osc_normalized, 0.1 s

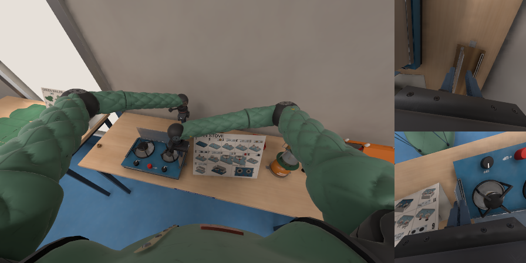R 568 67 163, -1 -1 -100, 28 96 -1, 2. L 861 47 136, 1 0 -100, 96 -28 1, 26. Base. Head -4 49. Camera 147 -4 859, 65 -5 -76, -7 -100 0

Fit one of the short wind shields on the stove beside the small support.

[0.000, 0.000, 0.000, 0.000, 0.000, 0.000, 1.00, 0.000, 0.000, 0.000, 0.000, 0.000, 0.000, 0.53, 0.000, 0.000, 0.000, 0.000, 0.000]
